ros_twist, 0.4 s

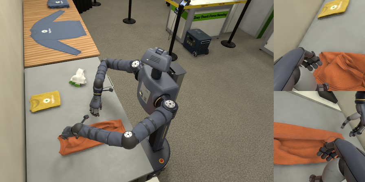R 428 -113 912, -7 5 -100, 59 81 0, 50, tips 15 14 124, 21 79 125, 4 79 125, -12 80 121, -28 82 110. L 652 27 913, -8 -7 -99, -68 73 1, 45, tips 15 -17 124, 21 -77 125, 4 -77 125, -12 -77 122, -28 -79 109. Base. Camera 624 785 2026, -35 -63 -69, -91 42 8

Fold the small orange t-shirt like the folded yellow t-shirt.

right_twist: {linear: {x: 0.172, y: 0.006, z: 0.000}, angular: {x: 0.04, y: 0.09, z: -0.54}}
right_gripper: {position: 0.050}
right_thumb: {thumb_x: 0.000, thumb_y: 0.000, thumb_z: 0.000}
right_index: {index_x: 0.000, index_y: 0.000, index_z: 0.000}
right_middle: {middle_x: 0.000, middle_y: 0.000, middle_z: 0.000}
right_ring: {ring_x: 0.000, ring_y: 0.000, ring_z: 0.000}
right_little: {little_x: 0.000, little_y: 0.000, little_z: 0.000}
left_twist: {linear: {x: 0.056, y: 0.070, z: -0.004}, angular: {x: -0.07, y: 0.09, z: 0.58}}
left_gripper: {position: 0.045}
left_thumb: {thumb_x: 0.000, thumb_y: 0.000, thumb_z: 0.000}
left_index: {index_x: 0.000, index_y: 0.000, index_z: 0.000}
left_middle: {middle_x: 0.000, middle_y: 0.000, middle_z: 0.000}
left_ring: {ring_x: 0.000, ring_y: 0.000, ring_z: 0.000}
left_little: {little_x: 0.000, little_y: 0.000, little_z: 0.000}
cmd_vel: {linear: {x: 0.000, y: 0.000}, angular: {z: 0.000}}
